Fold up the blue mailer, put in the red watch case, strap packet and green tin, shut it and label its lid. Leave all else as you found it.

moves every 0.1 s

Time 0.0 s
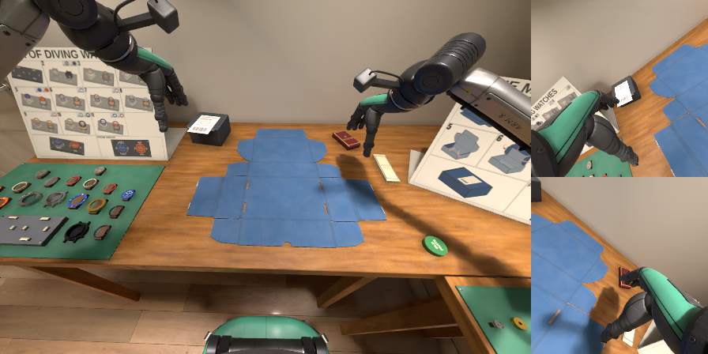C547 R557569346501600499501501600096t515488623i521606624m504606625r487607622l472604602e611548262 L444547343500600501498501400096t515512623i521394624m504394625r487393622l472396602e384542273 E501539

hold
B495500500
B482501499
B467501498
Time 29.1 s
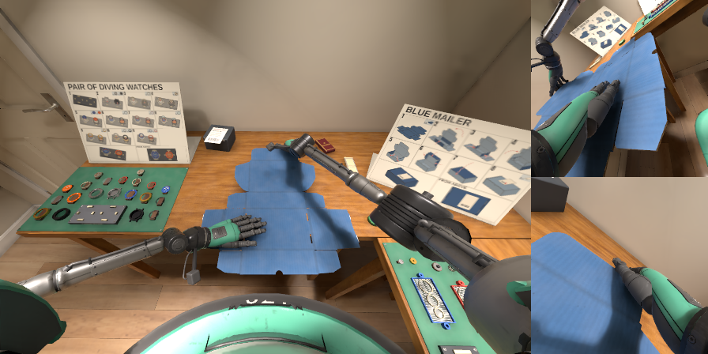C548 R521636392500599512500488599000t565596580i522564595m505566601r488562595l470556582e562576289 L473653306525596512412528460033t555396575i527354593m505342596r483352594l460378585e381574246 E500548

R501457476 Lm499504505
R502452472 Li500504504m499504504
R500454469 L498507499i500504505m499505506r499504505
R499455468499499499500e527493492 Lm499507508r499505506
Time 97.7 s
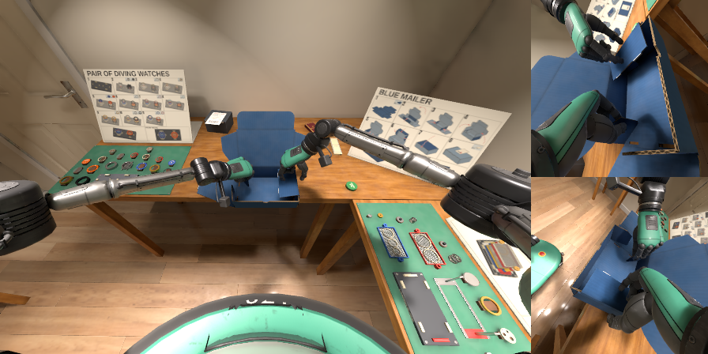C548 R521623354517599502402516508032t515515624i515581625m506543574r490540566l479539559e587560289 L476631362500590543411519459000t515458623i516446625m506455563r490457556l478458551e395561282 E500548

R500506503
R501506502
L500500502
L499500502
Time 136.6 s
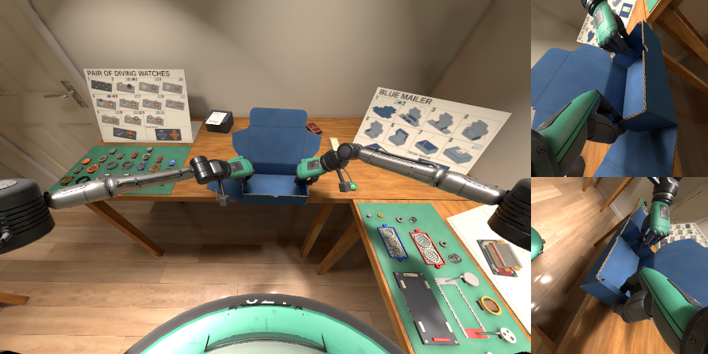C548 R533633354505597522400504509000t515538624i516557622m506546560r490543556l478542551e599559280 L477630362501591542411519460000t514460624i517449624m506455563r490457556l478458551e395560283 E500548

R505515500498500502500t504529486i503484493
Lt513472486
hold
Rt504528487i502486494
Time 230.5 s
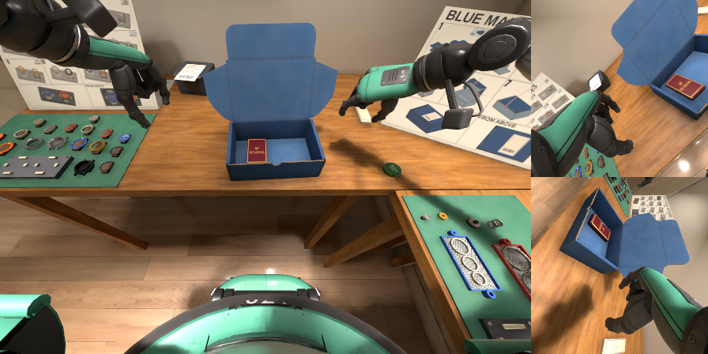C555 R557571344512592538405500532042t515508625i515586626m506544574r490541566l478539560e619536251 L440554326500600500479500402039t515491624i515416625m506457574r490460566l478461560e370525250 E500548

R541510557500503499500
R537513559500504499500
R533516560501504500500e478509539
R531519560501504500500e473507541
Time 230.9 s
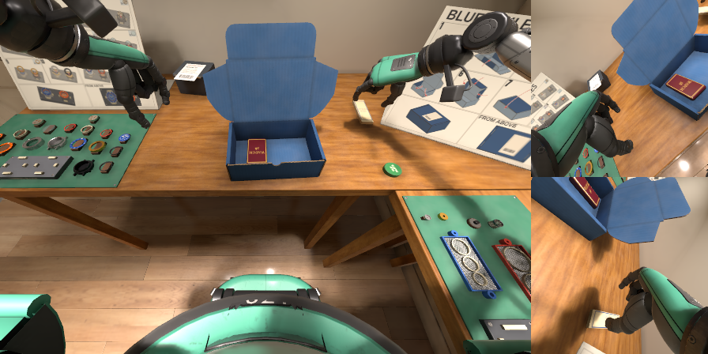C556 R571576364514592537406500535042t515508625i515586626m506544574r490541566l478539560e613540264 L440554326500600500479500402039t515491624i515416625m506457574r490460566l478461560e370525250 E500548

R527520557501503499500
R516514537
R505506515501501499500
R500499502
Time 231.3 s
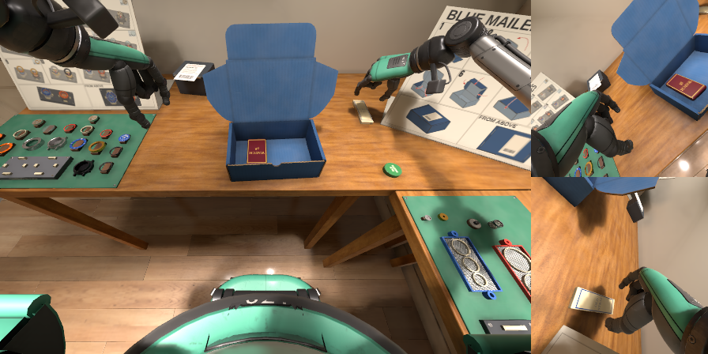C556 R580582382515592537407500538042t515508625i515586626m506544574r490541566l478539560e604542275 L440554326500600500479500402039t515491624i515416625m506457574r490460566l478461560e370525249 E500548

hold
hold
R502521500t500501500i500499500
R505540499500499500500t500507500i500493500m500500499r500500499l501500499
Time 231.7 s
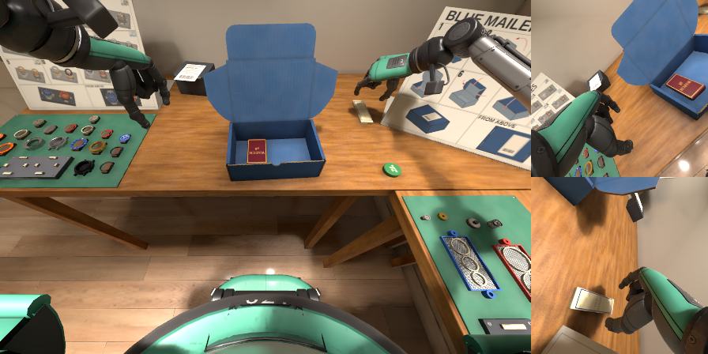C555 R580584382516591538408500538041t515508624i515586626m506544574r490541566l478539560e604543275 L440554326500600500479500402039t515491624i515416625m506457574r490460566l478461560e370525250 E500548

R504541499t500502500i500499500m500499500r500499500l501500500
R502524499t500508500i500493500m500500498r500500499l500500499
R500510500t500502500i500497500m500500501r500500501l500500501
Rt500503500i500495500l500500501
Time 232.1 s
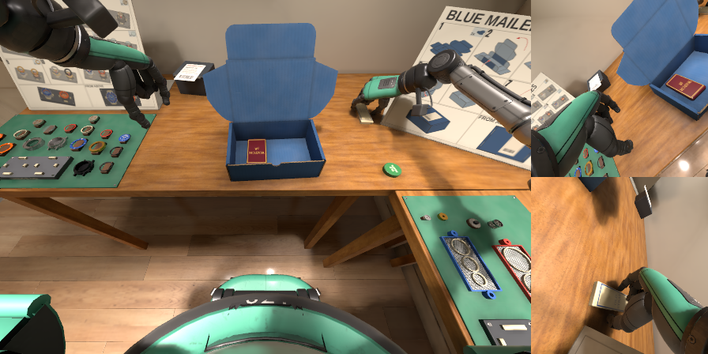C556 R581596382515591538407500538031t515514625i515579626m506543573r490540565l479539559e603548275 L440554326500600500479500402039t515491624i515416625m506457574r490460566l478461560e370525250 E500548

Rt501503500i500494500m500500501l501500500
R500501500
Rt501504500i500494500
Rt501505500i500494500
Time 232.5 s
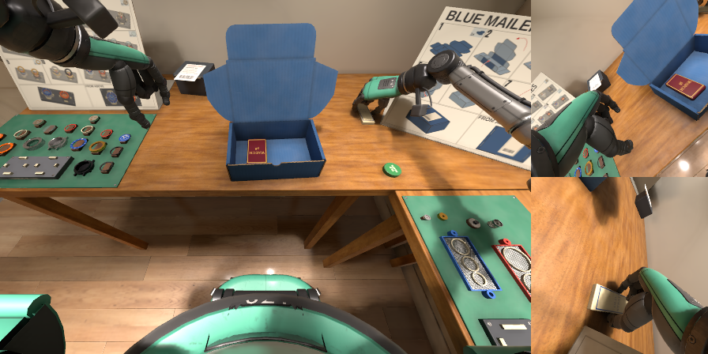C556 R581596382515591538407500538027t514516625i515573626m506543574r490540566l479539560e603548275 L440554326500600500479500402039t515491624i515416625m506457574r490460566l478461560e370525250 E500548

Ri500494500
Rt501506499i500494498
Rt502515497i502486496m500500497r500500497l500500498
Rt503524495i503479493l500500497
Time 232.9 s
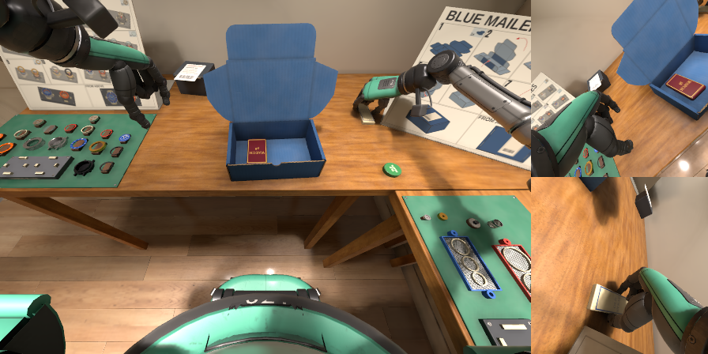C556 R581596382515591538407500537025t514516624i515570625m506543573r490540565l479539559e603548275 L440554326500600500479500402039t515491624i515416625m506457574r490460566l478461560e370525250 E500548

Rt503525495i503479494m500500497r500500497
Ri503478494m500500497r500500497l501500497
Rm500500497
Ri502478493m500500497r500500497l501501498
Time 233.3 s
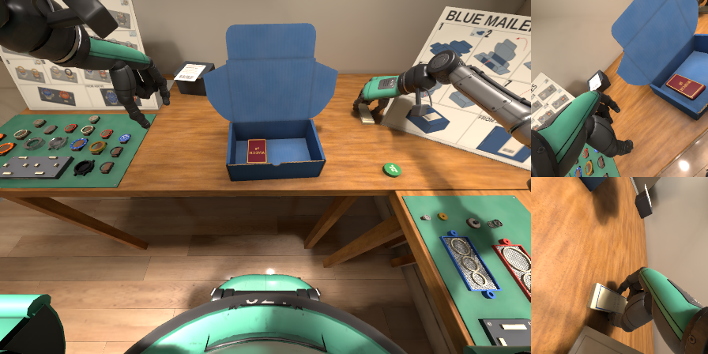C556 R581596382515591538407500538023t515518624i517569625m506543569r490540561l479539555e603548275 L440554326500600500479500402039t515491624i515416625m506457574r490460566l478461560e370525250 E500548

Rm500500497r500501497l500500498
hold
Rm500500497r500501497l500500498
hold
hold
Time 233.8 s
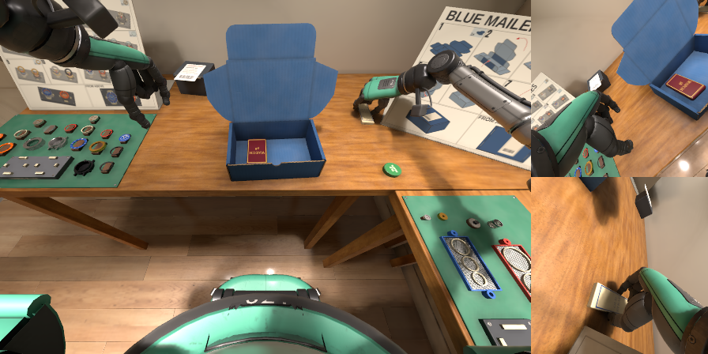C556 R581596382515591538407500537023t514518624i515569625m506543565r490541557l479540553e603548275 L440554326500600500479500402039t515491624i515416625m506457574r490460566l478461560e370525250 E500548

Rm500501498r500501499l500501499
hold
R500500500
R500496500
R499488499m500501500r499501499l500501499
R495474494t501521496i503482495
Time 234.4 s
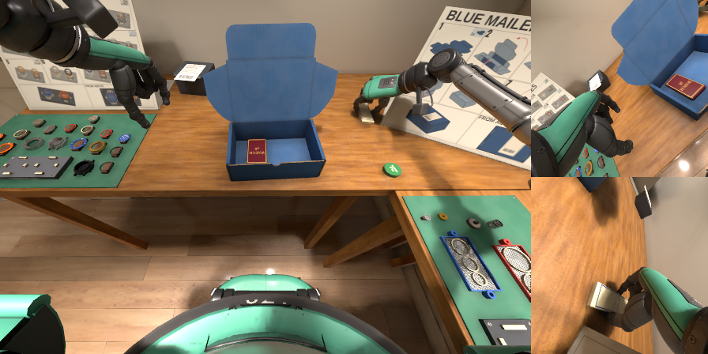C556 R581595382515591538407500537024t515518624i515569625m506545563r490542556l478541551e603547275 L440554326500600500479500402039t515491624i515416625m506457574r490460566l478461560e370525250 E500548

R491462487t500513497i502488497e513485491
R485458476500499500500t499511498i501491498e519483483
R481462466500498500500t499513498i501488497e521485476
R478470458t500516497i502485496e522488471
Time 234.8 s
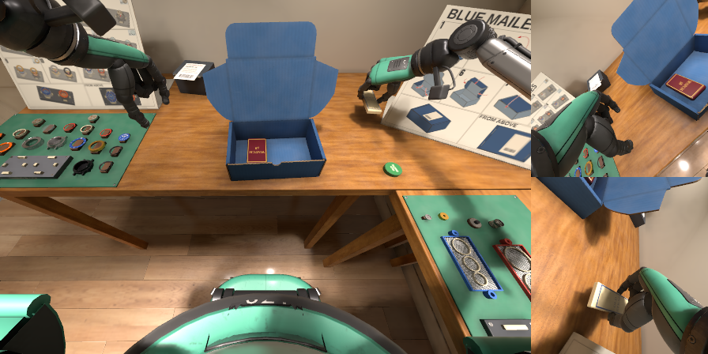C556 R576579373515591538407500536025t514518624i515570625m506545563r490543555l478542551e610541268 L440553326500600500479500402039t515491624i515416625m506457574r490460566l478461560e370525250 E500548

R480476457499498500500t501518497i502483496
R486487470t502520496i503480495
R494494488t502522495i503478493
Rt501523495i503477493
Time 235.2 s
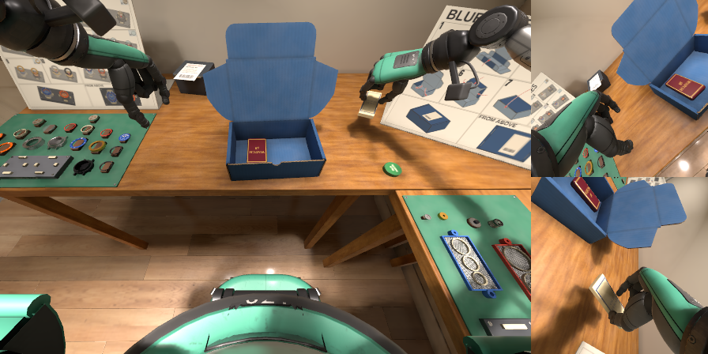C556 R570573362515591538406500535007t515529622i517557622m506545563r490543555l478542551e615538260 L440553326500600500479500402039t515491624i515416625m506457574r490460566l478461560e370525250 E500548

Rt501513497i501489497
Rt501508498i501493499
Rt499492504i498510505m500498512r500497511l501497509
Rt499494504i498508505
